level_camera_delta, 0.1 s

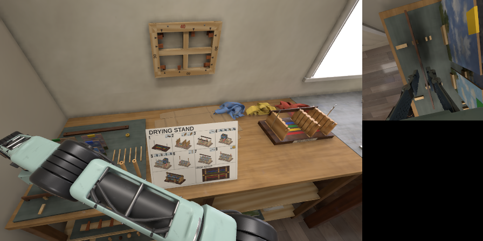R -516 657 309, 0 100 1, -17 -1 99, 24. Base. Camera 746, 0 67 75, 100 0 0

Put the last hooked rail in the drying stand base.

R500515500 B500500500
